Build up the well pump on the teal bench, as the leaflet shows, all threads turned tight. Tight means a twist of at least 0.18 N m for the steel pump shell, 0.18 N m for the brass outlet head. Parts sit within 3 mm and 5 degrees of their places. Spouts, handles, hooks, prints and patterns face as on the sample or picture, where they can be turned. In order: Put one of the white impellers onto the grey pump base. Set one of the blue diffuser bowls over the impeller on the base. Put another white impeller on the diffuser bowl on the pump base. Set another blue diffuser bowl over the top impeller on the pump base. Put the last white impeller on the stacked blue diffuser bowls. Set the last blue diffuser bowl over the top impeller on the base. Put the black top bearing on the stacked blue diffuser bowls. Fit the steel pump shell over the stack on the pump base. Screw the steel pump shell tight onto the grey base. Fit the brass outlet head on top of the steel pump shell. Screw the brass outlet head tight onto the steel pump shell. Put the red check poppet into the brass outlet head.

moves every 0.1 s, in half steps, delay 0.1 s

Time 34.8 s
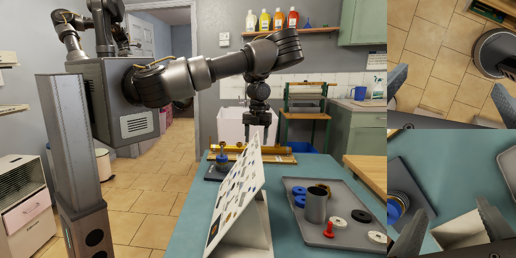C515 R567581480499600500585500447062e563492423 L407509596520598499497500400110e339444560

R605502437499538497500
R600502434499540497500
R596500429499540497500e500504461
R590498423500540500496e499502462
R585498413500540500500
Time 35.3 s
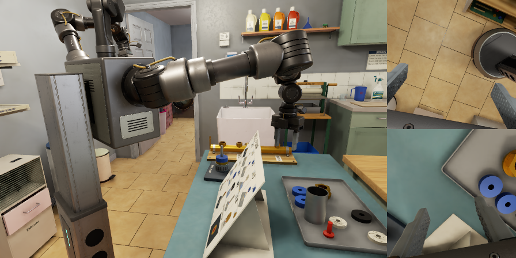C515 R591581464499600500562500422056e564494413 L407509596520598499497500400110e339444560

R578500409500540500500
R570502402499540497500
R563502398499540497500
R556500394498540499500
R551498391500538500500
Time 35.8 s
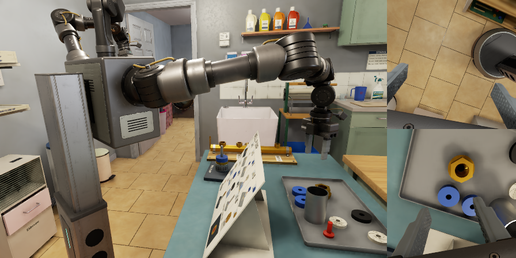C515 R609582439499600500532500405056e563497402 L407509596520598499496500400110e339443560

R543500388500538500500
R538502385498536499500
R534508385498534499500
R529514385498534499500
R526524385498532499500
